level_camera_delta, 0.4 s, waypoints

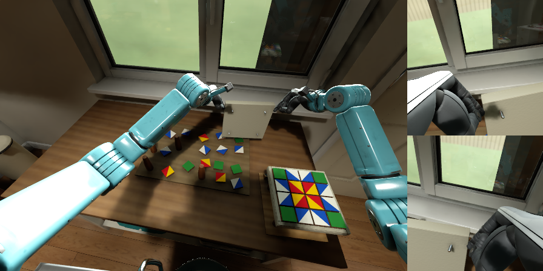R 276 389 478, -51 84 20, 30 -4 95, 0, tips 21 44 80, 17 51 125, 6 43 74. L 72 390 497, 53 84 11, 14 4 -99, 0, tips 21 -43 80, 18 -45 123, 6 -43 74. Base. Head 5 48. Camera 1381, 0 74 67, 100 0 0

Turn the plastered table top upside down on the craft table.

R489498500501498502500t500500500i500499499m499500500 L510497496500502498500t501499500i501504498m500500500 B502516506
